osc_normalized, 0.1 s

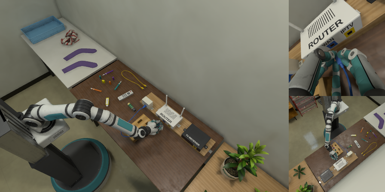R 683 -486 817, 82 -2 -57, -57 2 -82, 17, tips 0 -14 147, 14 -4 146, 12 13 148, -12 13 148, -13 -5 147. Base. Camera 195 -902 2049, 39 46 -80, 72 -70 -5

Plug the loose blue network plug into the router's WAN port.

[0.009, 0.000, 0.001, 0.000, 0.000, 0.000, 0.73, 0.000, 0.000, 0.000, 0.000, 0.000, 0.000, 0.000, 0.000, 0.000, 0.000, 0.000, 0.000, 0.000, 0.000, 0.000, 0.000, 0.000, 0.000]
